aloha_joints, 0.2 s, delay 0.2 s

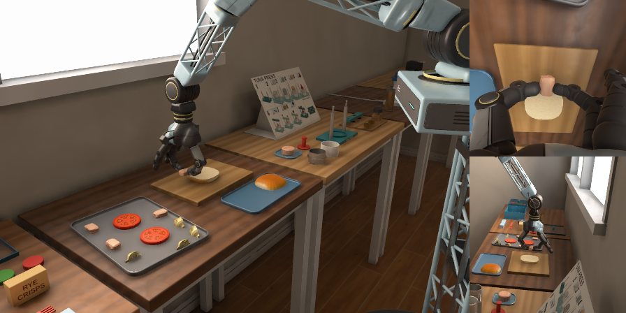R joints -15 65 -26 86 40 38 -5, 807 -28 66, 1 0 -100, 91 -42 1, 20, tips 0 -25 158, 30 108 169, 0 19 160, -30 115 165. Torso joints 733. Base. Camera 379 1153 606, 20 -91 -36, -98 -21 0
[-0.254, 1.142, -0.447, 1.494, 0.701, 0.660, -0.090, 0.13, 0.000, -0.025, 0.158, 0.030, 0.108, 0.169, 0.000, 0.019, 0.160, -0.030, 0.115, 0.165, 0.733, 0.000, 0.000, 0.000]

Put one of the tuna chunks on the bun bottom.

[-0.188, 1.151, -0.425, 1.547, 0.725, 0.604, -0.187, 0.04, 0.000, -0.023, 0.157, 0.030, 0.108, 0.169, 0.000, 0.014, 0.159, -0.030, 0.116, 0.165, 0.733, 0.000, 0.000, 0.000]
